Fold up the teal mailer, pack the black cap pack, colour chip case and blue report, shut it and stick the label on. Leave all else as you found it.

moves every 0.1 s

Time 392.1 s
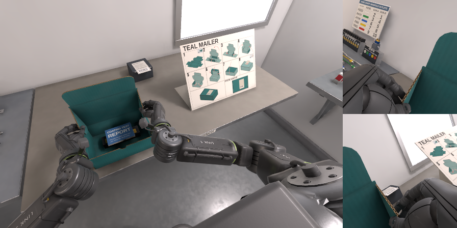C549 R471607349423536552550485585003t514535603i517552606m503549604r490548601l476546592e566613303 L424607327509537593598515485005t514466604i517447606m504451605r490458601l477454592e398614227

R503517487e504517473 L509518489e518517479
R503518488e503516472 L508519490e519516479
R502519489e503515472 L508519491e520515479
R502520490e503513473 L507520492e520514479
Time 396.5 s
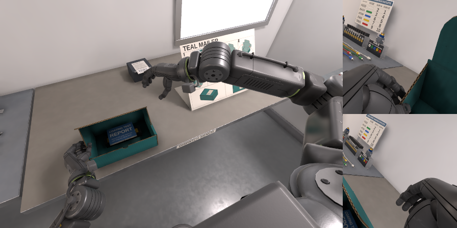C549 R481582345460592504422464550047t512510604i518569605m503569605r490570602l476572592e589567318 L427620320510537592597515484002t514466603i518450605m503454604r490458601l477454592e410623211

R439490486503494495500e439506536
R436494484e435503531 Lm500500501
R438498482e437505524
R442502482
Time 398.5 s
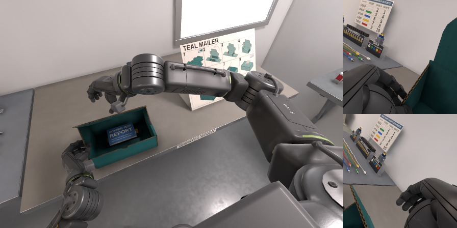C549 R448584332464593505419466547047t512509604i518570605m503569605r490570602l477572592e554573331 L426619319510537592597515483009t514470604i518447605m503450605r490454601l477451592e410622210

L508499476t499503499e511502477
R501499498 L508498468t499501500m500498500r500498500l500498500e511500469
Rt501499500 L502496466t499502500m500498500r500493500l500494500
L485493469t499502501m500498500
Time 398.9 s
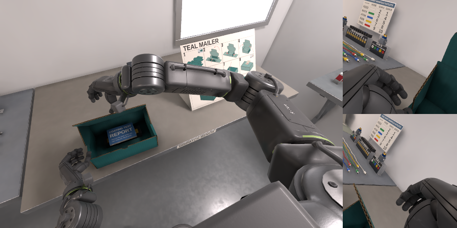C549 R448584332464593505419466547047t512510604i518570605m503569605r490570602l477572592e554573331 L428619311510537592597515483014t514473603i518446605m503447605r490452601l477448592e412622200

R500500499 L472491475500501500500t499504501i499497500m500496500r500492501l500494500
L473493489497506501500t499504501
L483496501493512501500e463473498
Rt501498501 L493499511491516502500t500504500i500497500m500497500r500497500l500497500e463473509
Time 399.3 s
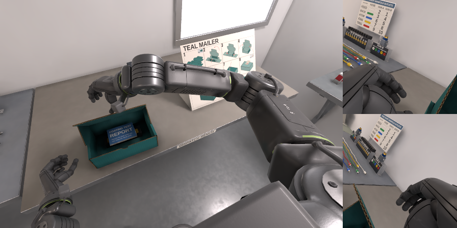C549 R448585332464593505419466547047t512509604i518570605m503569605r490570602l477572592e554574332 L420616305514539591597515479021t513477604i517443605m503444605r490443602l477442592e402614194

L496501513490517502500i500498500r500498500
L496501514489518502500t500505500i500496500m500495500r500496500l500495500
L496501513489518501500t500502500i500498500m500498500r500498500l500498500
L496501514489518501500t500505500i500495500m500495500r500495500l500495500
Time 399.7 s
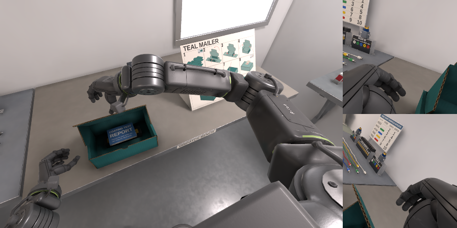C549 R448585332464593505419466547047t513509605i518570605m503569605r490570602l476572592e554574331 L419618310533552579588512455029t512481604i517440605m503439605r490439602l477437592e390604198

L497502514489518501500t500502500i500498500m500498500r500498500l500498500
L497501514489518502500t500506500i500495500m500495500r500494500l500495500
L497501514489518502500t500502500i500498500m500498500r500498500l500499500
Rt500498499 L496501514489518502500t500506500i500494500m500495500r500494500l500495500
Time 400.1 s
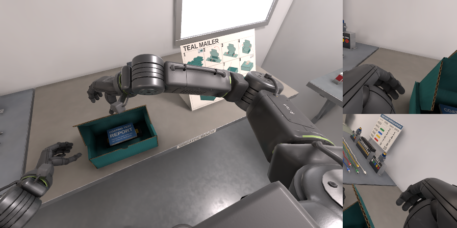C549 R448585332464593505419466547047t513509605i518570605m503569605r490570602l477572592e554574331 L418619314547562563577507436038t512486604i517435605m503435605r490435602l477433592e382595204

L497501514489519501500t500502500i500498500m500498500r500499500l500498500
L497501514490519501500t500506500i500494500m500494500r500494500l500494500
L497501514490517501500
L498500510493512501500
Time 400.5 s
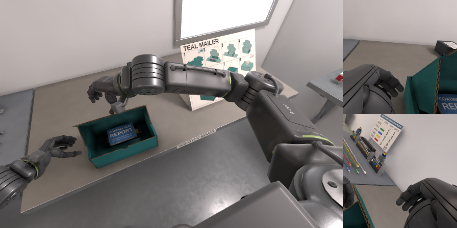C549 R448585332464593505419466547048t513508604i518570605m503569605r490570602l477572592e554574331 L417620318557568546563500422046t512489604i517431606m503431605r490431602l477428592e377587211

hold
hold
hold
hold
hold
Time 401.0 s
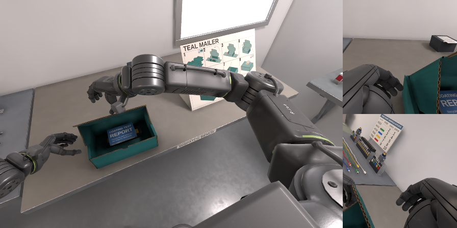C549 R448585332464593505419466547048t513508604i518570605m503569605r490570602l477572592e554574331 L417620320560571538556496417050t512492604i518429605m503429605r490428602l477427592e376586213

Rt500500501
R502499499
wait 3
L508505503
R502501498 L514510507500501501500
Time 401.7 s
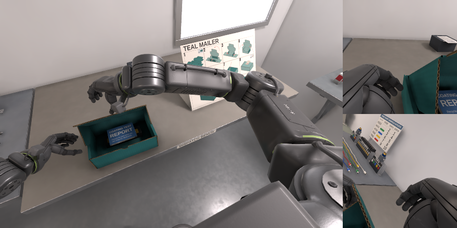C549 R448585332464593505419466547047t512509605i518570605m503569605r490570602l477572592e555573331 L418621321560571538556496417050t512492604i518429605m503429605r490428602l477427592e376586214

R503506494 L516514508e506513513
R505511488500501501500t501498499 L513515506
R507515484501502501500 L508514503
R507516482501502502500 L505513501
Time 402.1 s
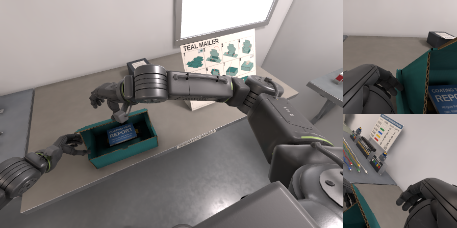C549 R449588329463593506419465548047t512509604i518570605m503569605r490570602l477572592e555576330 L422626323560571537556497417051t512492604i518429605m503429605r490428602l477427592e378590217

R506516481502503503500 L503509500
R503516481503504504500
R499517482505505505500 Lt498501500
R496518483506505506500
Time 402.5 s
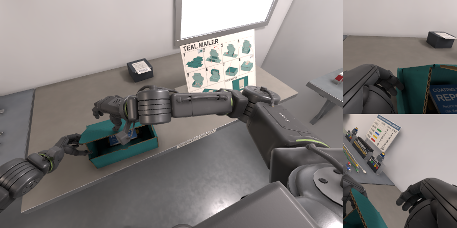C549 R450594323459591512424459550046t511510604i518570605m503569605r490570602l477572592e556582329 L422627323560571538556498417051t514492604i519428605m503429605r490428602l477427592e379592218

R494520484506506506500 Li498501500
R493521486506507507500t503496501e491527489 Lt497501500
R493523490507508507500
R494525495508508508500t505493501 Li497501500
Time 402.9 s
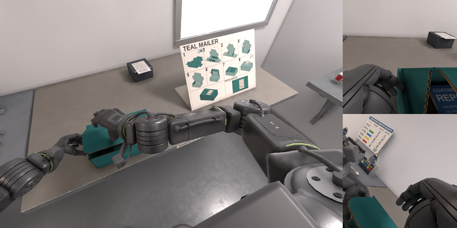C549 R447600319454586522432449552045t511511604i518570605m503569605r490570602l477572592e553591325 L422627324559571538556498417052t514493605i519428605m503429605r490428602l477427592e379592218

R496525500508508508500 Lt496500500
R497524504508508507500
R496519509505508504500t503494500
R495515513503507501500 Li497502500
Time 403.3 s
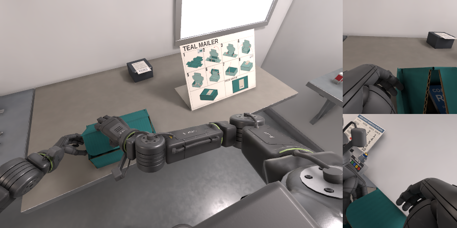C549 R446607321450580533440441554049t515508604i518570605m503569605r490570602l477572592e552600320 L422627324559571538556498417051t513492605i518428605m503429605r490428602l477427592e378592219

R494512516503506502500
R495512516506504505500 Lt496501500
R495514514507503506500t499498500
R496514512507501506500t498500501e504507494 Li497502500
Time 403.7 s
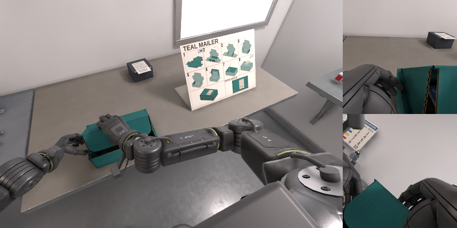C549 R444611326449576540446435553053t516504604i518570605m503569605r490570602l477572592e552603317 L422627324560571538556498417051t513493605i518428605m503429605r490428602l477427592e379592219

R498511508t497505500i500498500m500499500 Lt495500499
R499506506t497513500i500494500m500498500r500494500l500494500
R500503503t498521498i500490500m500495500
Rt499528495i500485498m501494499
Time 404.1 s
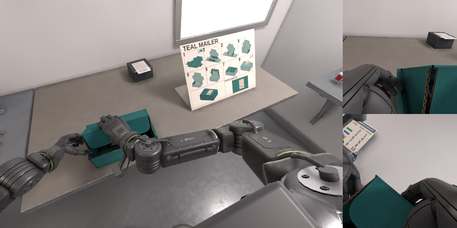C549 R444612327446573542448432551047t515509605i518570605m503568605r490566602l477567592e552604317 L422627324560571538556498417051t513492604i518428605m503429605r490428602l477427592e378592219

Rt499518497i499488499
Rt499508499i499488499m500495500r500495500l500496500
Rt498500500i499491499m500496500 Li497503500
Rt498496501i500493500m500498500 L500505499498502499500t495500500
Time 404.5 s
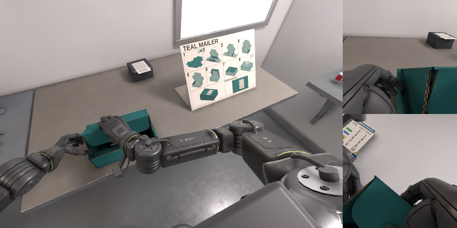C549 R443612327446573542448432551033t515521603i517567605m503565605r490561602l476563592e553604317 L422627324560571538556498417051t513493604i518429605m503429605r490428602l477427592e379592219

Rt498495501i500495500r500501500 L499504500497507499500
Rt498494501m500499500 L497504500495513498500
Ri500496500m500499500r500502500 L496504501493517498500t494500500
Rt499497500m500499500r500499500 L495504501492519497500
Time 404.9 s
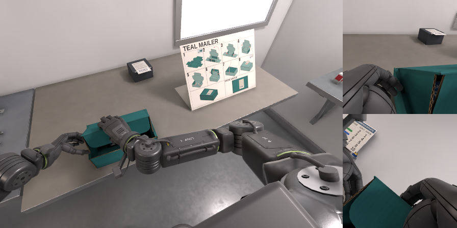C549 R444612327446573542448432551039t515514605i518568606m503565605r490563602l476562592e552604317 L421626324564571529546495411053t514494604i517429605m503429605r490428602l477427592e376587221

Rt498498500r500499500 L495504502492520497500
R500502502i500497500r500499500 L497503502493518497500t498499500
R501507501499502499500t498499500i500498500 L499503501495513498500t503499500
R502512500498503498500t498499500m500501500 Lt504499500i497501501
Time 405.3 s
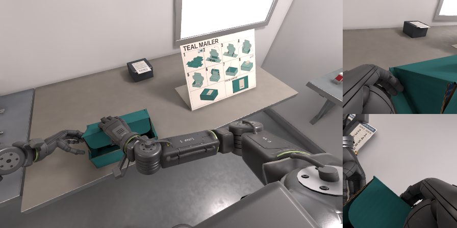C549 R444613327447573542448432552041t515512605i518567606m503565605r490562602l476562592e553604316 L419626324570570511526488404051t509493604i518430605m503429605r490428602l477427592e375583225

R501515499495503495500 Lt504500500
R501515499492502491500
R500513500488501488500 Li497500500
R501510500486500486500
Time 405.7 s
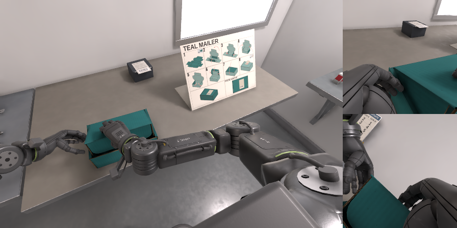C549 R444618326454581537444441559045t515509605i518567606m503566605r490562602l476562592e550605316 L419626324571570509525488404051t512493604i517430606m503429605r490428602l477427592e375583226

R506504497487501486500 Li497500500
R511501494490502487500e493489510
R514502490492502489500 Li498499500
R513506487493501492500
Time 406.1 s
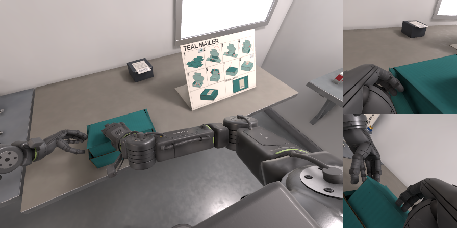C549 R448619323468591525437460567044t513511605i518568606m503568605r490562602l476562592e548602319 L419626324571570509525488404050t513493604i518431606m503429605r490428602l477427592e375583225

R510512488495501494500t499498500i500502500m500502500r500508500l501508500
R506518491496500496500m500502500 Li497497500
R503521494m500502500l501506500
R502521496l500504500
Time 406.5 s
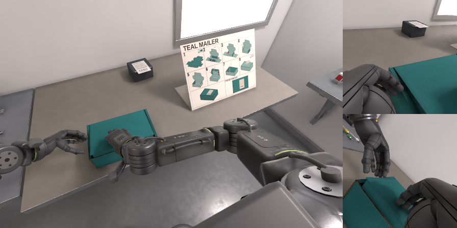C549 R450625320472594522436465569049t513509605i518570606m503572605r490570602l477570592e549603318 L419626324571570509525488404051t513493604i517430605m503429605r490428602l477427592e375583225

R502517497499500499500 Li498497499
R502514498m501498500 L503505499
R501509499
R501503500m501495500 L502502499i498497500
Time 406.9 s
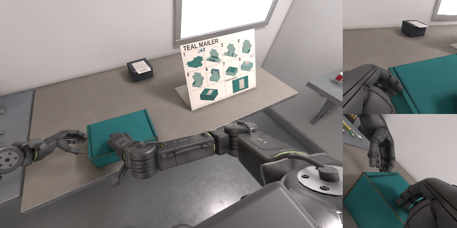C549 R450629319473594522436466569051t512509605i518570606m503574605r490570602l477572592e549605316 L419626324571570509525488404051t513493604i518429604m503429605r490428602l477427592e375583225

R500495500m500494500 L500494498
R501485501500500500500m500493500e498492506 L495485497i498497501e496489498
R506474503501500501500m500493500e503488509 L485475493i498498501
R513465504502500503500m500499500e510484511 L475469488i501501500
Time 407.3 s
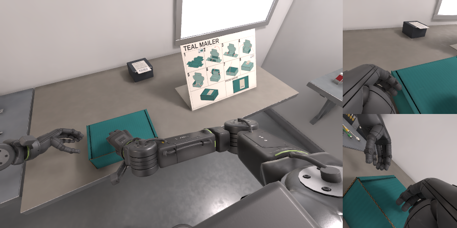C549 R451624319472594522436465569047t512509605i518570606m503568605r490570602l477572592e550603316 L417621322571570508524486404053t513493604i515426605m503429605r490428602l477427592e375580223

R520461505504500504500m500501500 L469467484i502503500
R521463506504500504500m500502500 L469470484
R515475505 L478479490
Rm500501500
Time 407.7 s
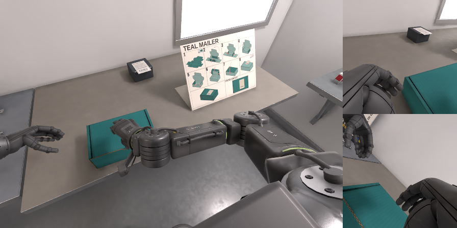C549 R457612321469591525438460567048t512509605i518570606m503569605r490570602l477572592e555599320 L406612318571570508524486404051t513493604i517429605m503429605r490428602l477427592e372574217

hold
hold
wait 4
L501500499
hold
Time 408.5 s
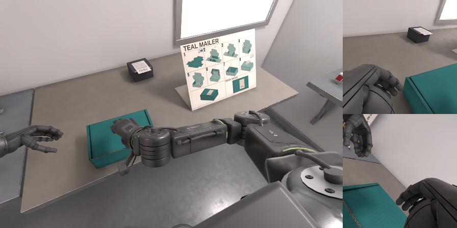C549 R457612321469592526438460567048t512509605i518570606m503570605r490570602l477572592e555598320 L406612318571570508524486404051t513493604i517429605m503429605r490428602l477427592e372574217

hold
L502499499
B504500501
B515498502
R501500501 B528496505
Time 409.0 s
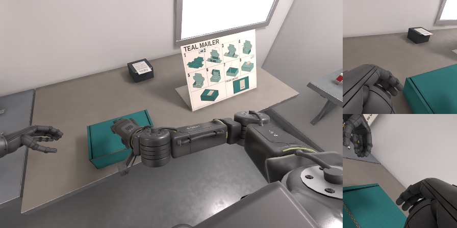C549 R456612322469591526438460567048t512509605i518570606m503570605r490570602l477572592e555598322 L406611318571570508524487404051t513493604i517429605m503429605r490428602l477427592e371574219

R500501504500500500500 B540495507
B546495508
R500501502 B546495508
B539495507
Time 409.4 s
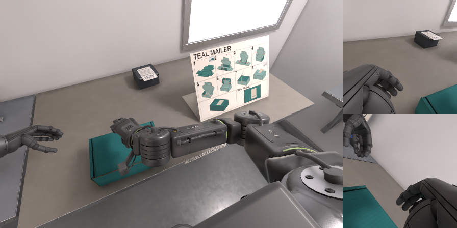C549 R457613321469592526438460567048t512509605i518570606m503570605r490570602l477572592e556598319 L406612318571570507524486404051t513493604i517429605m503429605r490428602l477427592e372574216

L502497495 B528496505
B514498502
hold
hold
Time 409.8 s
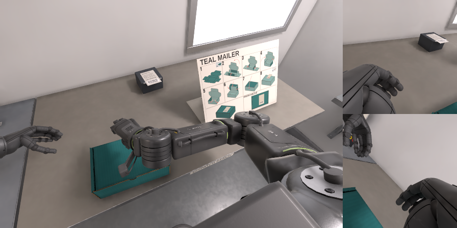C549 R457612321469591526438460567048t512509605i518570606m503570605r490570602l477572592e556598319 L407612317571570508524486404051t513493604i517429605m503429605r490428602l477427592e372573215

hold
hold
hold
hold
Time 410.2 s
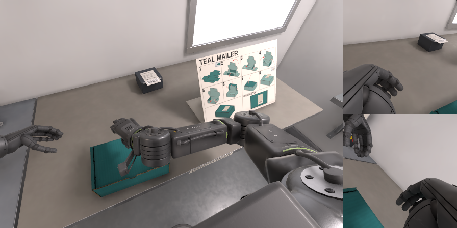C549 R457612322469591526438460567048t512509605i518570606m503570605r490570602l477572592e555598320 L406612318571570508524486404051t513493604i517429605m503429605r490428602l477427592e372574217

hold
hold
hold
hold
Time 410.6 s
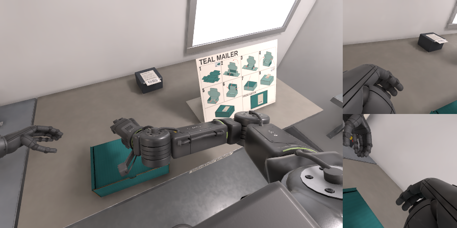C549 R457612322469591526438460567048t512509605i518570606m503570605r490570602l477572592e555598320 L406612318571570508524486404051t513493604i517429605m503429605r490428602l477427592e372574217

R507501519504502502500t500501500i500499500m500499500r500499500
R513502537508504505500t500504500l500498500
R518503552510506507500t501512499i499495500m500497500
R520504555511507507500t500501500i499500500m500499500r500498500l500498500
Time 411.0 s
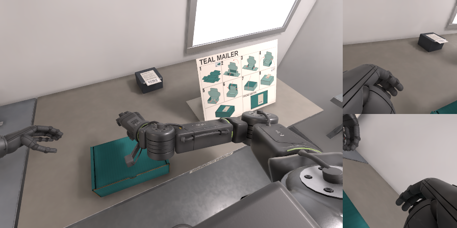C549 R460613332466588533442453566043t513512604i518569606m503568605r490569602l477571592e562597319 L406612318571570508524486404051t513493604i517429605m503429605r490428602l477427592e372574217

R520504556511507507500t500506499i500496499m500497499e526493495
R519505555512506507500t500496500i500499499m500499500r500498500l500499500e522494495
R518504556512506508500t500498500i500499500e518496495
R518504555512506507500t500497500i500500501m500499500r500498500l500498500e513500495
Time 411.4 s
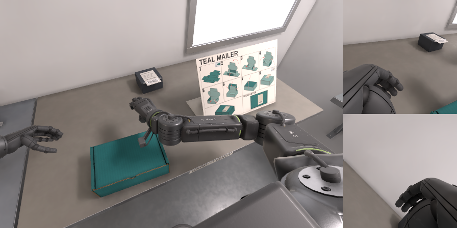C549 R466614352462580547451439563040t513514604i517566605m503567605r490567602l477569592e570595317 L406612318571570508524486404051t513493604i517429605m503429605r490428602l477427592e372574217

R519504555511507507500m500499500r500499500e508502495
R519504555512507507500m500500501r500498500e504505495
R519504556512507508500t500506500i500497499m500499500r500499500e499507495
R518505556512507508500t500502500i500498499m500498500r500498500l500499500
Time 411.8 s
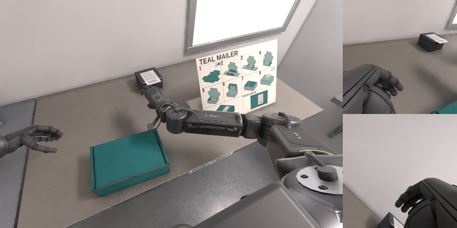C549 R471615370461571559460429558040t513513604i517566606m503566606r490566602l477568592e573596315 L406611318571570508524486404051t513493604i517429605m503429605r490428602l477427592e372574217

R518504556511507507500t500505500i500496499
R518505555511507507500t500500501i500499500m500498500r500498500
R518504555512507507500t500503500i500498500m500499500r500499500l500498500e480513499
R517505552511506507500t500499500i500501500e476511501
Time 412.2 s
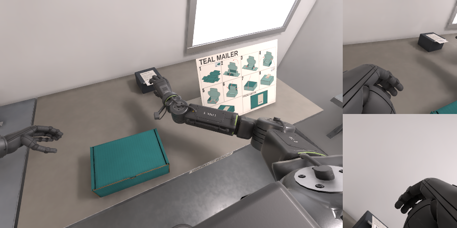C549 R478617392460557572472418549034t513517605i517563605m503564605r490564602l477567592e568600314 L406612318571570508524486404051t513493604i517429605m503429605r490428602l477427592e372574217

R512503536508505505500
hold
hold
hold
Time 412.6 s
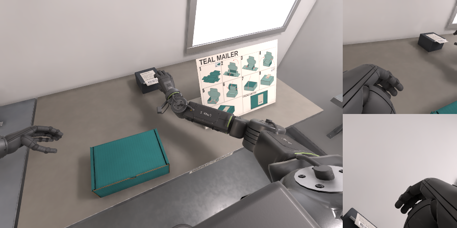C549 R481618402461550578478413545035t513516604i517563605m503564605r490564602l477565592e564602314 L406612317571570508524486404051t513493604i517429605m503429605r490428602l477427592e372574216

R500499499
R500501500
R498509504
R495518509
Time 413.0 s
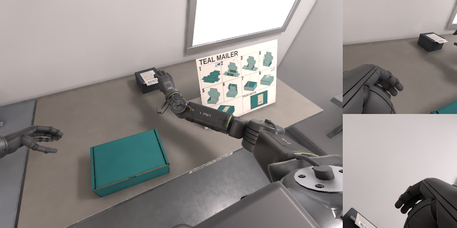C549 R481619402461550578478413545035t513516604i517563605m503564605r490564602l477565592e563602315 L406612318571570508524486404051t513493604i517429605m503429605r490428602l477427592e372574217

R493524512
R492525514t500502500i500498500m500498500r500498500l500499500
R492519515t500503500i500499500m500499500l500498500
R492511517t500508499i500497500m500498500r500496500l500496500
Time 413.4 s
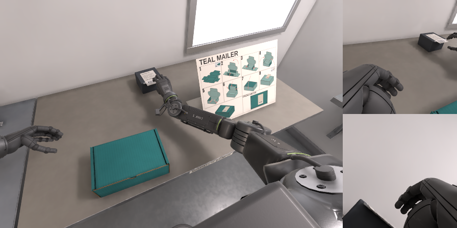C549 R479626407461550578478413545033t513516604i517563605m503563605r490563602l477565592e555604315 L406612318571570508524486404051t513493604i517429605m503429605r490428602l477427592e372574217

R492504518t500502500i500497500m500497500
R492501518t500503500i500498500m500498500r500495500l500496500
R494499513t500499500m500498500r500498500l500499500
R496498508m500499500r500498500l500498500
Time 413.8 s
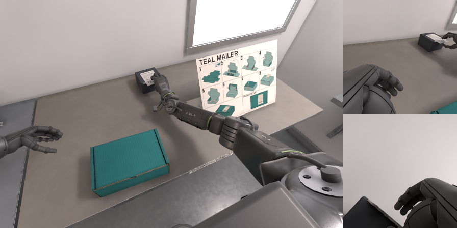C549 R475629414461550578478413544026t513521604i517560605m503560605r490558602l477560592e546602318 L406612317571570508524486404051t513493604i517429605m503429605r490428602l477427592e372574216

Rt500505499i500497500m500498500
Rt500501500i500499500
Ri500501500
Rt500504500i500498500m500498500r500497500l500497500
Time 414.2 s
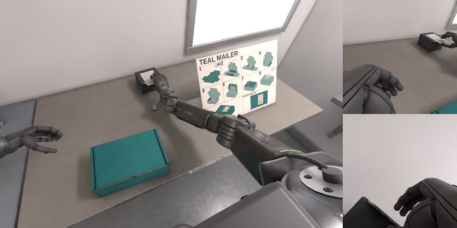C549 R475628415461550578478413545023t513522604i517559605m504558605r490557602l477559592e545601319 L406612317571570508524486404051t513493604i517429605m503429605r490428602l477427592e372574216

R501500499t500502500i500496500m500496500
Ri500496500
Rt500498500i500499500m500499500
Rt500504500i500499500m500499500
Rt500500501
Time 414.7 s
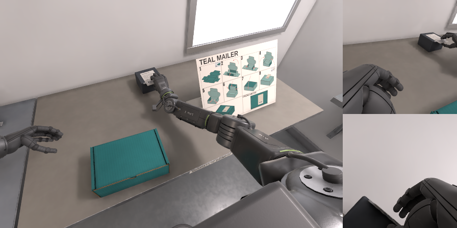C549 R475628415461550578478413545018t513524604i517556605m504555605r490555602l477556592e545601319 L406612317571570508524486404051t513493604i517429605m503429605r490428602l477427592e372574216

Rt500501500
Rt500507498i500495499m500497499
Rt500502500i500496500m500497500r500497500l500497500
Rt500502500i501500500m500499500
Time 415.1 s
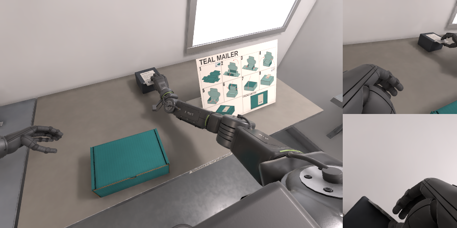C549 R475628415461550578478413545010t513529604i517551605m504552605r490553602l476555592e545601319 L406612317571570508524486404051t513493604i517429605m503429605r490428602l477427592e372574217

Rt500505499i500499500m500499500
Rt500498500i500501500m500501500
Rt500503499i500498500m500499500
Rt500497501i500500501
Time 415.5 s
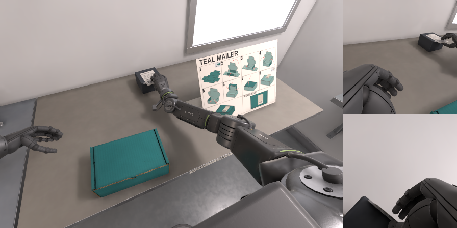C549 R475628415461550578478413545009t513530603i518552605m504552605r490552602l476553592e545601319 L406612317571570508524486404051t513493604i517429605m503429605r490428602l477427592e372574217

Rt500500501i500501500m500499500
Rt501506499i500497499m500498500
Rt500500501i500498500r500498500l500497500
Rt500500499i500499500m499500500r500497500
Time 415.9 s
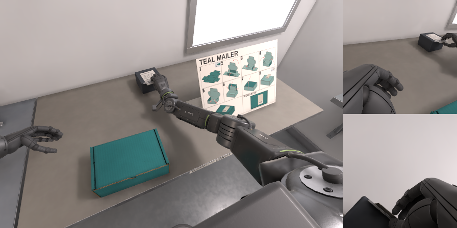C549 R475628415461550578478413545005t513532604i518550605m504550605r490551602l476552592e545601319 L406612317571570508524486404051t513493604i517429605m503429605r490428602l477427592e372574217

Rt500504499i500498500m500499500
Rt500498500i500499500m500501500
Rt500503500i500498500m500499500
Rt501507498i500496499m500498499
